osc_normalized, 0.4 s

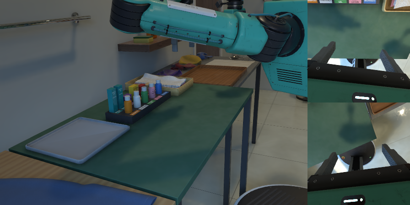R 418 -44 1002, 1 0 -100, 16 -99 0, 110. L 422 254 1002, 0 1 -100, 25 -97 -1, 110. Base. Camera -414 1023 1173, 76 -55 -33, -60 -80 -6

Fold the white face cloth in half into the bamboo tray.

done
